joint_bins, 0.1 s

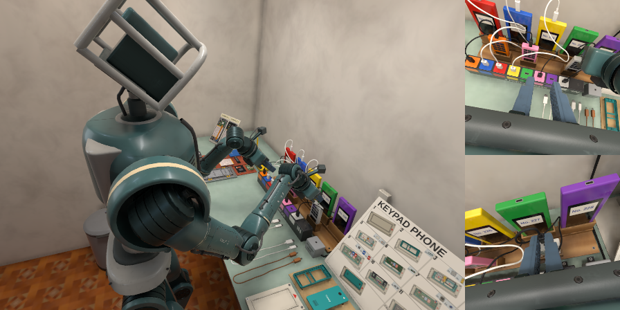R joints 35 -12 -32 75 -16 -72 35, 620 11 968, 71 1 -70, 0 -100 -1, 9. L joints 18 9 -25 131 -4 -102 27, 469 139 1055, 72 0 -69, 1 -100 1, 26. Torso joints 490. Base. Camera 53 -586 1584, 29 81 -51, 95 -32 3

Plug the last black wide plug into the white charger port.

127 128 128 130 128 127 128 1 128 128 128 128 128 128 128 60 128 128 128 128
